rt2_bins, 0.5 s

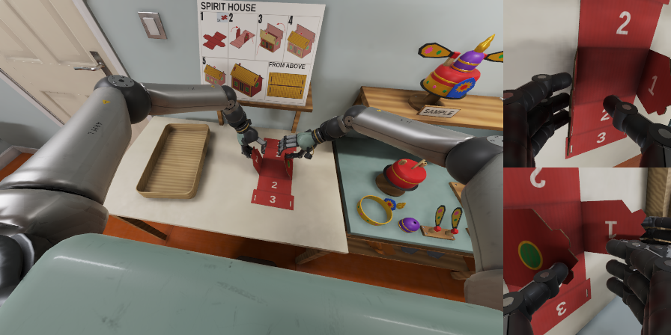R 631 -57 124, -1 69 -73, -1 73 69, 39, tips 0 -29 145, 23 28 146, 0 28 147, -23 28 147. L 638 69 96, 0 -42 -91, 0 -91 42, 33, tips 0 26 145, 23 -24 146, 0 -24 146, -23 -24 147. Base. Camera 128 12 705, 56 9 -82, 16 -99 0

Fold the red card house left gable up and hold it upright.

0 128 128 128 128 128 128 176 128 128 128 128 128 128 128 128 128 128 128 128 133 130 119 156 129 126 218 128 122 128 128 133 128 128 133 128 128 125 128 128 128 128
